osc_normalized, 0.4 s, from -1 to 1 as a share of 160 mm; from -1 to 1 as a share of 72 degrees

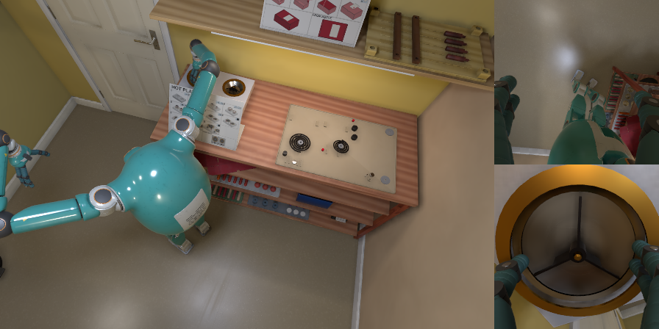R 391 -676 955, 1 -1 -100, 4 100 -1, 116, tips 0 -64 147, 12 69 147, -12 69 147. L 358 320 1198, 0 0 -100, 47 -88 0, 126, tips 0 75 145, 12 -74 147, -12 -74 147. Base. Camera -648 202 2313, 27 -38 -89, -77 -63 3

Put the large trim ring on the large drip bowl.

[0.000, 0.000, 0.000, 0.000, 0.000, 0.000, -1.00, 0.000, -0.011, -0.011, 0.000, 0.000, 0.000, 0.000, 0.000, 0.000, 0.000, 0.000, 0.000, 0.000, 0.000, 0.000, -1.00, 0.000, 0.000, 0.000, 0.000, 0.000, 0.000, 0.000, 0.000, 0.000, 0.000, 0.000, 0.000]
